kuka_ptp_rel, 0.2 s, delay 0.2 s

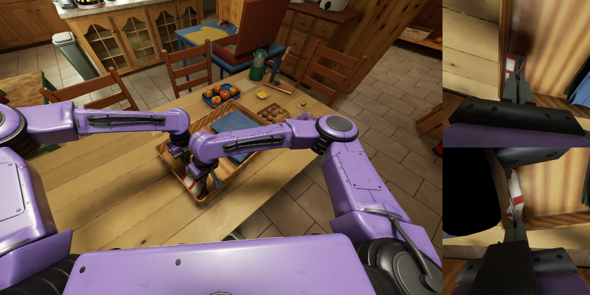R joints 87 19 86 113 -68 -93 84, 352 55 150, -1 15 -99, 62 -78 -13, 5. L joints 114 33 56 109 -44 -85 -54, 429 125 150, -15 5 -99, 60 -79 -13, 7. Torso joints 744. Base. Camera 122 -4 689, 57 -4 -82, -6 -100 0

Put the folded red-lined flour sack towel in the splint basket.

R: PTP_REL {A1 -2.53, A2 2.78, A3 0.32, A4 -0.74, A5 -1.29, A6 1.47, A7 -4.31}
R: GRIP(2.9)
L: PTP_REL {A1 -2.41, A2 -4.30, A3 -0.07, A4 -4.97, A5 0.81, A6 -0.75, A7 -0.63}
L: GRIP(4.9)
SET_torso({t1 -0.9})
